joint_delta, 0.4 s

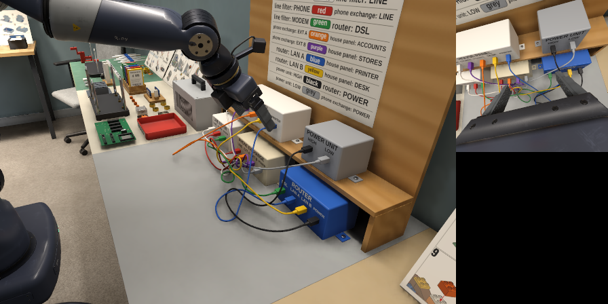R joints 13 25 74 17 48 -29, 633 -88 225, 58 8 -81, 14 -99 0, 96. Torso joints 372. Base. Camera 299 -643 486, 39 79 -48, 90 -44 1

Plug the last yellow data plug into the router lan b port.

R437461532512452513514 B500500500
